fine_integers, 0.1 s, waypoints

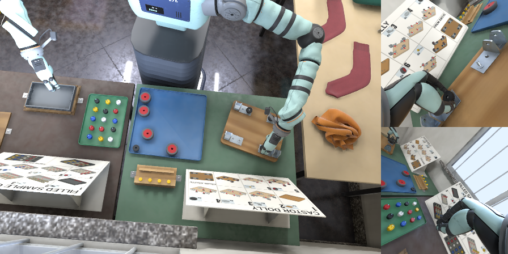R 469 -299 219, 14 10 -98, 81 57 17, 0, tips 12 34 104, 18 42 105, 4 41 105. L 451 499 38, -1 0 -100, -98 21 1, 12, tips 13 -23 104, 13 -57 105, 5 -37 61. Base. Camera 794 206 1065, -33 -2 -94, -22 97 6
46925,-29859,21942,14063,27057,2365,0,1239,3390,10438,1781,4180,10541,354,4102,10489,45146,49935,3807,19667,-24378,-178,1157,1328,-2282,10438,1280,-5719,10487,533,-3680,6126,0,0,0

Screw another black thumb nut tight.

46950,-29836,21915,14249,27011,2361,0,1277,3768,10320,1748,3918,10479,357,4042,10465,45242,49954,3849,10560,-29529,8,0,1228,-2847,10315,1326,-5213,10406,536,-3660,5679,-10,3,6
